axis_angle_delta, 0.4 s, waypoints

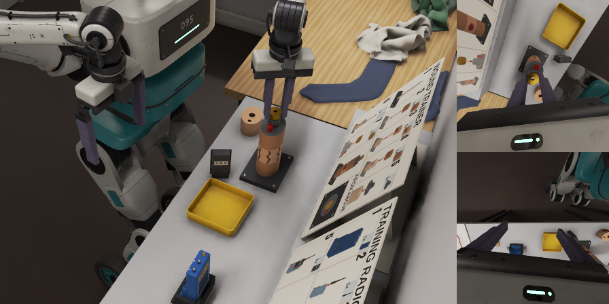R 246 -366 270, 0 0 -100, 0 100 0, 128. L 432 -32 204, 0 0 -100, -74 -68 0, 29. Base. Camera 855 -932 1071, -36 60 -72, 83 56 5

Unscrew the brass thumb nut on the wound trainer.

right position: 0.0 0.0 0.0
left position: 0.0 0.0 0.0; rotation: 0.00 0.00 1.00 50.9; gripper: 0.0
base: 0.0 0.0 0.0
